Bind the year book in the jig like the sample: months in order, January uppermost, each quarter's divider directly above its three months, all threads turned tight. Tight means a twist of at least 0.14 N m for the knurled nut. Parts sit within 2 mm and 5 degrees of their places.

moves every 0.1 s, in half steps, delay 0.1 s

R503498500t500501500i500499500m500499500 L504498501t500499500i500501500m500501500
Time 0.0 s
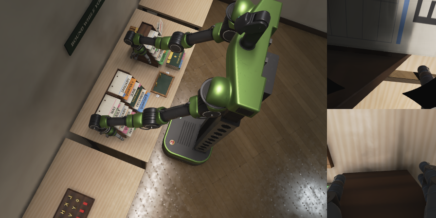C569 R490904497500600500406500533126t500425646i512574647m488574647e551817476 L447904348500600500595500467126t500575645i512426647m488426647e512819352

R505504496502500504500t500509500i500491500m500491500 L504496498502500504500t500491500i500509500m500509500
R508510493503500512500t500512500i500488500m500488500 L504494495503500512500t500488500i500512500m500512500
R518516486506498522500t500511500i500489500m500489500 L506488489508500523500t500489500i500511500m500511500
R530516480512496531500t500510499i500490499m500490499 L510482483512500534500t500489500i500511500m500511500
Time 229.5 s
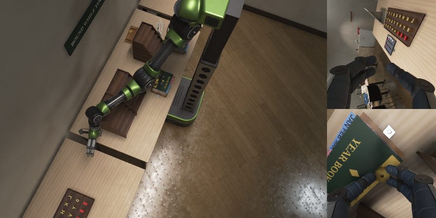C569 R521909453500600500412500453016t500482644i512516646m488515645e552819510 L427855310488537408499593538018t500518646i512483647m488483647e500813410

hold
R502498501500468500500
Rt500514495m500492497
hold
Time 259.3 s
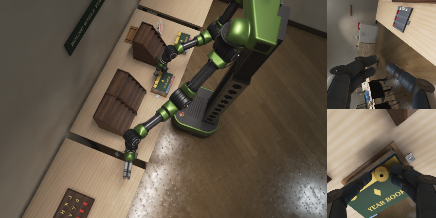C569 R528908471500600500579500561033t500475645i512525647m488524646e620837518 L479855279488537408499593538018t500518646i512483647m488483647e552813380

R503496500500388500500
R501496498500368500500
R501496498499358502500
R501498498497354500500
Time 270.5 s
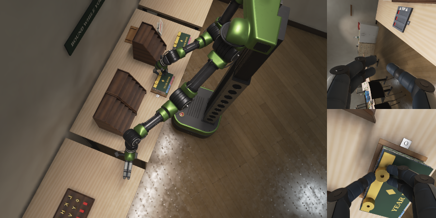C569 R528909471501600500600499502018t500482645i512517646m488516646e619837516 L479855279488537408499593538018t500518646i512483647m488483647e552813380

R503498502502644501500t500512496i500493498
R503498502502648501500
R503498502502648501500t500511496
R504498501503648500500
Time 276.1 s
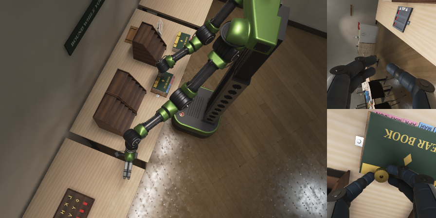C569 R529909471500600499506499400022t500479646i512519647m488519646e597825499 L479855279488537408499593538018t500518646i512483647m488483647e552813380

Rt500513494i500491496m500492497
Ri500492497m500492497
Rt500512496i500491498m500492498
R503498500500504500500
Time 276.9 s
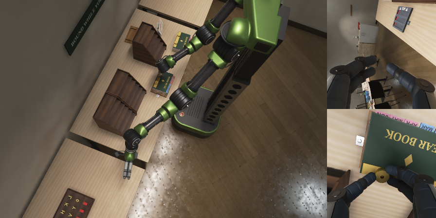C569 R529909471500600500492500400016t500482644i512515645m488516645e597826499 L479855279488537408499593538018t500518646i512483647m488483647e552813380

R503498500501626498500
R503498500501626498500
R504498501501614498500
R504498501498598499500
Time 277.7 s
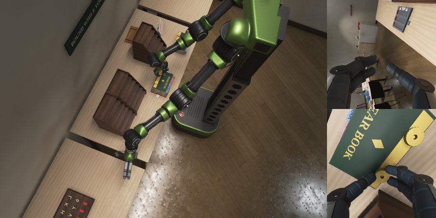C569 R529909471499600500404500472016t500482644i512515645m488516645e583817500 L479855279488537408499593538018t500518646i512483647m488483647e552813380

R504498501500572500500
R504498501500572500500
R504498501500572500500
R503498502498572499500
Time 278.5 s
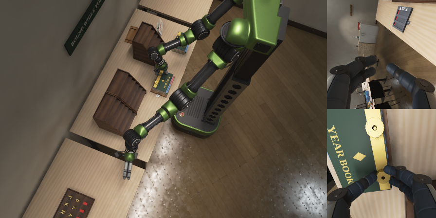C569 R529909470500600500410500544015t500484644i512513645m488519646e589823507 L479855279488537408499593538018t500518646i512483647m488483647e552813380

R504500505500526500500
R503498502500492500500
hold
hold
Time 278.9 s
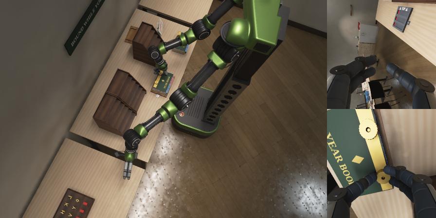C569 R529909470500600500413500550015t500484644i512512645m488519646e590824509 L479855279488537408499593538018t500518646i512483647m488483647e552813380

hold
hold
R505498504499512502500
R504498505499524502500
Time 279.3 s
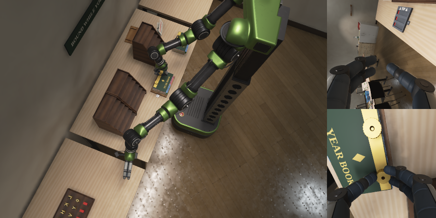C569 R529909470500600500411500546015t500484644i512513645m488519646e589823508 L479855279488537408499593538018t500518646i512483647m488483647e552813380

R504498505500532500500
R504498505500536500500
R505498504500536500500
R505498504500536500500t500512496i500495498m500485495
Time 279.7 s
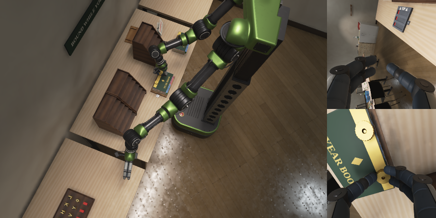C569 R528909470500600500421500561015t500484644i512512645m488519646e592825509 L479855279488537408499593538018t500518646i512483647m488483647e552813380

R506498505500530500500
R506498505500522500500
R508498506500516500500i500497499m500483494
R508500506500514500500
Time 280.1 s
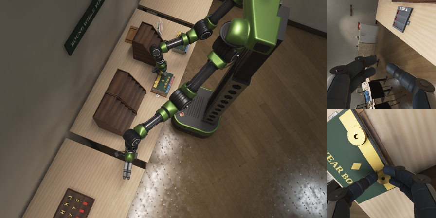C569 R528909470500600499431500572013t500485644i512511644m488520646e594827511 L479855279488537408499593538018t500518646i512483647m488483647e552813380

R508500506500514500500
R508500506500514500500m500482493
R508500506500522500500
R503498502500498500500
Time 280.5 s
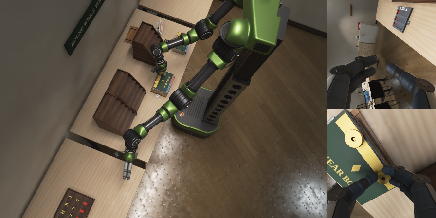C569 R528909470500600499437500577013t500485644i512510644m488520646e596828512 L479855279488537408499593538018t500518646i512483647m488483647e552813380

hold
hold
hold
hold
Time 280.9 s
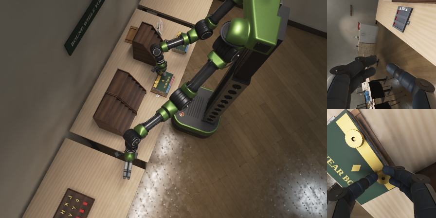C569 R528909470500600499435500576013t500485644i512510644m488520646e595828512 L479855279488537408499593538018t500518646i512483647m488483647e552813380

R506500505t500508497i500499500m500486495
R508502506503498500500t500503499m500495499
Rt500499500i500501500m500501500
Rt500498500i500502500m500502500
Rt500497500i500504500m500503500
Rt500496500i500505500m500504500
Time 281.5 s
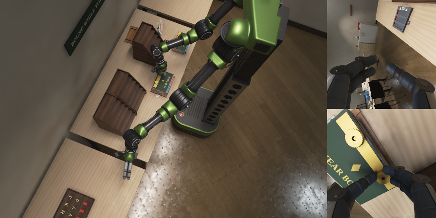C569 R528909470500600500434500576016t500483644i512511644m488522647e595828511 L479855279488537408499593538018t500518646i512483647m488483647e552813380

Rt500492501i500513502m500505500
Ri500516502m500502500
Rt500495501i500515502
Ri500506501
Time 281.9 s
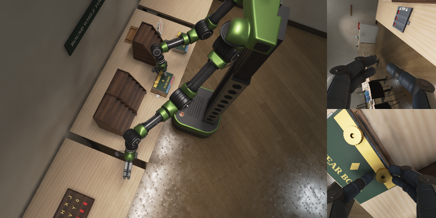C569 R529909471500600500435500576032t500476645i512523646m488526647e596828512 L479855279488537408499593538018t500518646i512483647m488483647e552813380

Ri500500501
Ri500497500
R501498498
hold
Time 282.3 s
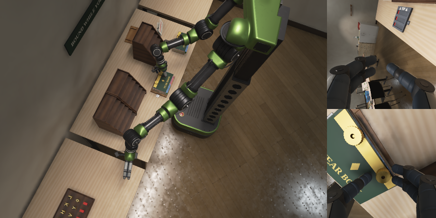C569 R529909471500600500435500576034t500475645i512526647m488525647e595828511 L479855279488537408499593538018t500518646i512483647m488483647e552813380

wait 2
R503498502
R505498504t500503501i500496500m500496500
Rt500510501i500489500m500489500
Rt500503499i500497499m500497499
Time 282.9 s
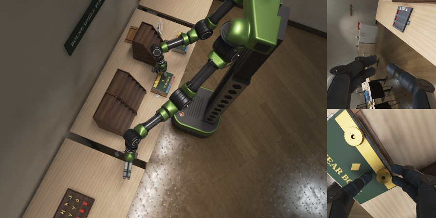C569 R529909470500600500434500576033t500475645i512525646m488525647e595828511 L479855279488537408499593538018t500518646i512483647m488483647e552813380

Rt500502500i500498500m500497500
Rt500504500i500495500m500500499
Rt500507498i500495499m500494498
Rt500513495i500491497m500490497
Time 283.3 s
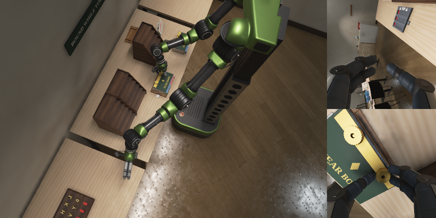C569 R529909471500600500434500576023t500480645i512519646m488521647e596828512 L479855279488537408499593538018t500518646i512483647m488483647e552813380

Rt500515493i500489496m500486496
Rt500514494
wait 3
Rt500513495
R503496502497500500500
hold
hold
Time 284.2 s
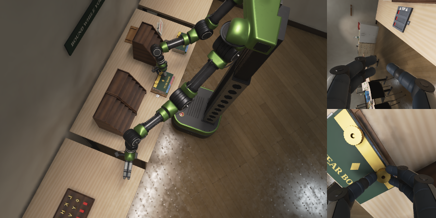C569 R529909471500600500435500576016t500484644i512516646m488519646e596828512 L479855279488537408499593538018t500518646i512483647m488483647e552813380

R503496502500500500500
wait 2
R503496502500512500500
R503496502500522500500
R503496502500530500500
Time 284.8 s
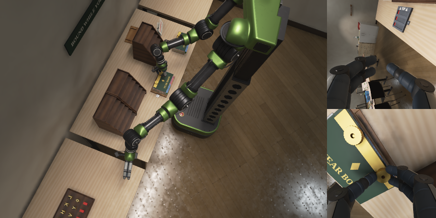C569 R529909471500600500436500577016t500484644i512516646m488518646e596828512 L479855279488537408499593538018t500518646i512483647m488483647e552813380

R503496502500534500500
R503496502500536500500
R503496502500538500500
R505496504500538500500
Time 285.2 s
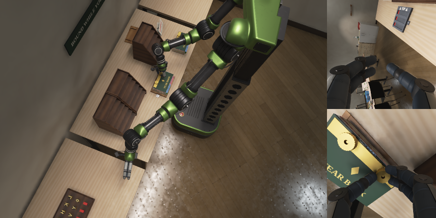C569 R529909471500600500448500586015t500484644i512515646m488518646e599830513 L479855279488537408499593538018t500518646i512483647m488483647e552813380

R505496504500536500500
R506498502500530500500i500494497m500487495
R506498502500522500500
R503498502500492500500
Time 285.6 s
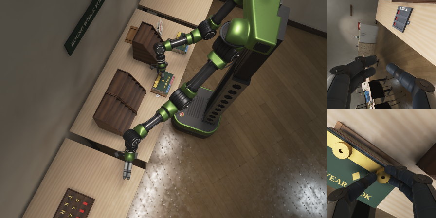C569 R528909471500600500469500595015t500484644i512514645m488519646e603832514 L479855279488537408499593538018t500518646i512483647m488483647e552813380

hold
hold
hold
hold
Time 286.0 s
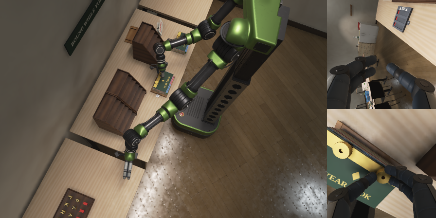C569 R528909471500600500466500594015t500484644i512514645m488519646e602831514 L479855279488537408499593538018t500518646i512483647m488483647e552813380

R504496501t500507498i500497499m500493498
Rt500501500i500499500m500500501
R503496500t500498500i500502500m500501500
R504494501t500500499i500500499
R505476504502498501500t500499499i500501499m500501499
R508452509500496503500t500498500i500502500m500502500
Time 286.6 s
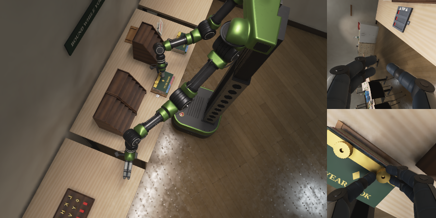C569 R528908471500600500465500594019t500482644i512516646m488521647e602831514 L479855279488537408499593538018t500518646i512483647m488483647e552813380

R521428536504488505500t500487501i500514501m500511500
R536416565505482506500t500482501i500519501m500515500
R551418596510478507500
R561432616511476508500m500507500
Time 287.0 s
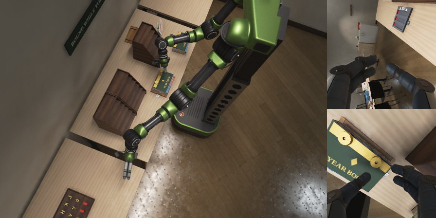C569 R531897477497600502459497591043t500469645i512529646m488531647e607834517 L479855279488537408499593538018t500518646i512483647m488483647e552813380

R567450628510476510500
R569468634510478513500
R571480635510482517500
R573490637510484523500
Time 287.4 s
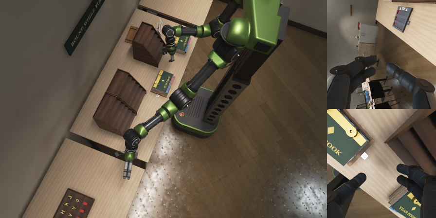C569 R540889495491599506449490585054t500464645i512535646m488535647e621838523 L479855279488537408499593538018t500518646i512483647m488483647e552813380

R574496635512484527500
R574500635516484529500
R574502635520482527500
R574502635524478525500
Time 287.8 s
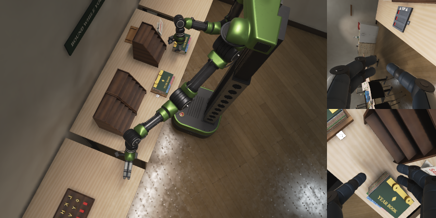C569 R552888521473596511443475578054t500464645i512535646m488535647e641839527 L479855279488537408499593538018t500518646i512483647m488483647e552813380

R573504637526476519500
R573506637528472513500
R573512637528470506500
R573518637527468500500
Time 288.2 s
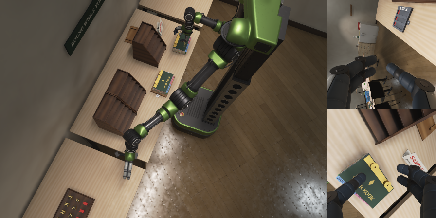C569 R563888544461590518436459565054t500464645i512535646m488535647e656838522 L479855279488537408499593538018t500518646i512483647m488483647e552812380

R571528635522468494500
R568540633517470488500
R564558625507472480500
R557574615498474476500
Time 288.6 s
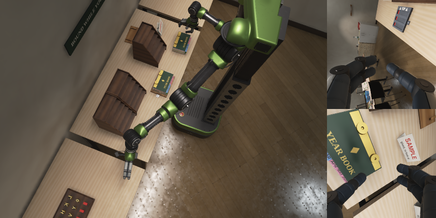C569 R574893566459589521425454547054t500464645i512535646m488535647e656837515 L479855279488537408499593538018t500518646i512483647m488483647e552812380

R543576587496480482500
R530568557497486490500
R518546529
hold
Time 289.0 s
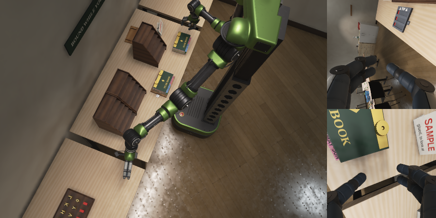C569 R580905579465593515416462539054t500464645i512535646m488535647e647839518 L479855279488537408499593538018t500518646i512483647m488483647e552812380

hold
hold
hold
hold
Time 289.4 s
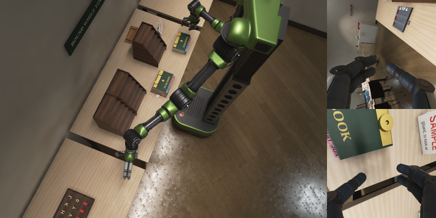C569 R581907580466593515416462539054t500464645i512535646m488535647e647839518 L479855279488537408499593538018t500518646i512483647m488483647e552812379

hold
hold
R502502501
hold
hold
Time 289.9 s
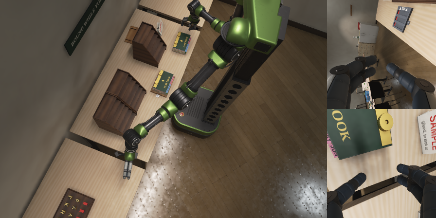C569 R581907580466593515416462539054t500464645i512535646m488535647e646839518 L479855279488537408499593538018t500518646i512483647m488483647e552812380

hold
R502520501
R503540500
R505562496
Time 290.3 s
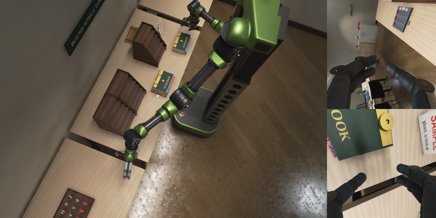C569 R581908580466593515416462538054t500464645i512535646m488535647e646839519 L479855279488537408499593538018t500518646i512483647m488483647e552812380

R505570494
R501560486503500500500
R497542478
R493522470
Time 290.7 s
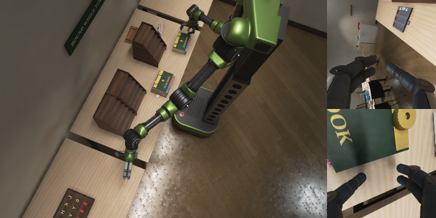C569 R581918579466593515416463538054t500464645i512535646m488535647e646839519 L479855279488537408499593538018t500518646i512483647m488483647e552812380

R492510464
R486504455
R482500447
R478500439
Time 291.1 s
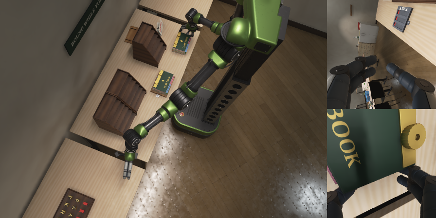C569 R579921572466593517416462538054t500464645i512535646m488535647e648839519 L479855279488537408499593538018t500518646i512483647m488483647e552812380

R479500434i500501501
R478500433t500499501
R479500434
R479500434
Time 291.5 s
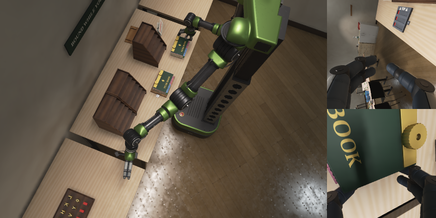C569 R575921562466593517416462538055t500464646i512536647m488535647e651838519 L479855279488537408499593538018t500518646i512483647m488483647e552812379

R478500433
R478500433i500499500
R478500433
R476498435
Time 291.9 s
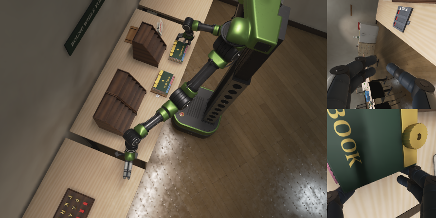C569 R572921551466593517416462538055t500463646i512536647m488535647e653838521 L479855279488537408499593538018t500518646i512483647m488483647e552812379

R478498436
R478498439t500499499i500498499
R482500447
R488500463t500500499
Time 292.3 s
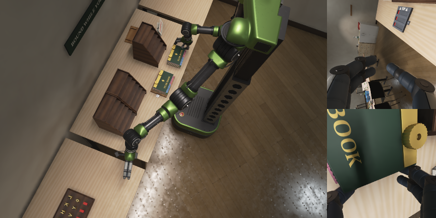C569 R568921541466593517416462538055t500463646i512536647m488535647e654838524 L479855279488537408499593538018t500518646i512483647m488483647e552812379

hold
R498498493
hold
hold
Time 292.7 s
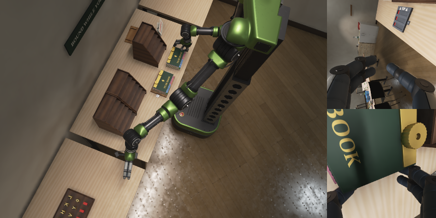C569 R567921537466593517416462538055t500463645i512535646m488535647e653838525 L479855279488537408499593538018t500518646i512483647m488483647e552812379

hold
R506494515497500500500
R512484531t500500501i500500501
R518458549
R520432563i500501500
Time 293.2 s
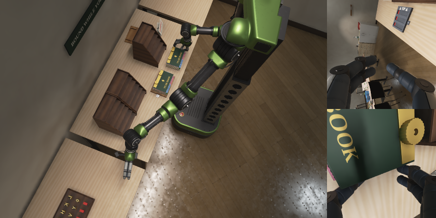C569 R567920539466593515416463538055t500463645i512535646m488535647e653838524 L479855279488537408499593538018t500518646i512483647m488483647e552812379

R523422580
R525428596
R527442608
R526456612
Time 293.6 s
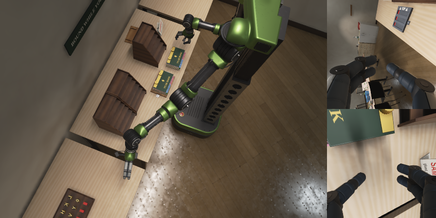C569 R570909551466593515416463538055t500463646i512536646m488535647e655838521 L479855279488537408499593538018t500518646i512483647m488483647e552812380

R523468600
R517478578
R512488547
hold
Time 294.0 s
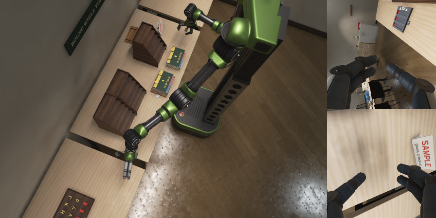C569 R573903567466593515416463538055t500463646i512536646m488535647e650839519 L479855279488537408499593538018t500518646i512483647m488483647e552812380

hold
R503498502
hold
hold
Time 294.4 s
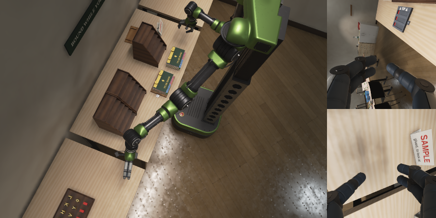C569 R574902570466593515416463538055t500463646i512536646m488535647e649839519 L479855279488537408499593538018t500518646i512483647m488483647e552812379

hold
hold
hold
hold
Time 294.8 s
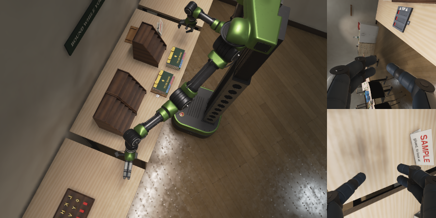C569 R574902570466593515416463538055t500463646i512536646m488535647e649839519 L479855279488537408499593538018t500518646i512483647m488483647e552812380

hold
hold
hold
hold
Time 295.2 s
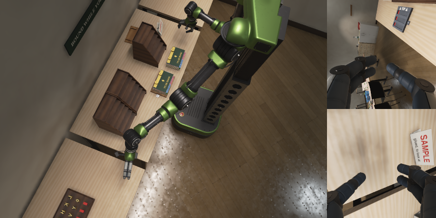C569 R574902570466593515416463538055t500463646i512536646m488535647e649839519 L479855279488537408499593538018t500518646i512483647m488483647e552812380

done
